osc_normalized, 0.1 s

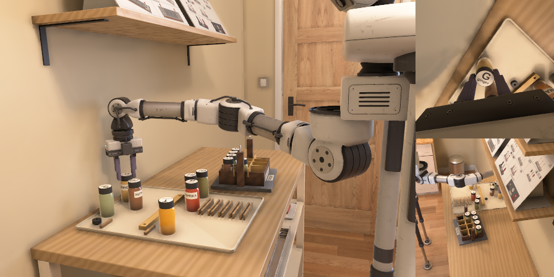R 893 -133 93, -1 0 -100, -67 -74 0, 38. Base. Camera 249 817 422, 34 -92 -19, -94 -34 -4

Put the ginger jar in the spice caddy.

[0.001, 0.000, 0.033, 0.000, 0.000, 0.000, 0.50, 0.000, 0.000, 0.000]
